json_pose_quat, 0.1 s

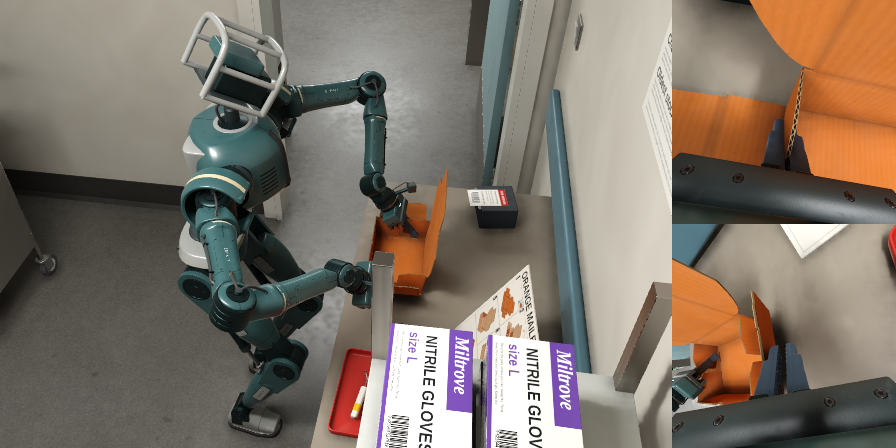R 464 -196 102, 51 44 -74, 4 -87 -49, 7. L 495 138 21, 61 -1 -79, 1 -100 2, 2. Base. Camera 606 -1357 1410, -17 72 -67, 98 20 -3
{"right": {"position": [0.464, -0.196, 0.102], "rotation": [0.251, -0.930, 0.049, -0.262], "gripper": 0.007}, "left": {"position": [0.495, 0.138, 0.021], "rotation": [0.009, 0.946, 0.009, 0.325], "gripper": 0.002}, "base": [0.000, 0.000, 0.000]}

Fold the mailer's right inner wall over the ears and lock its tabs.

{"right": {"position": [0.470, -0.172, 0.110], "rotation": [0.254, -0.931, 0.050, -0.259], "gripper": 0.037}, "left": {"position": [0.497, 0.142, 0.008], "rotation": [0.002, 0.946, 0.011, 0.325], "gripper": 0.000}}
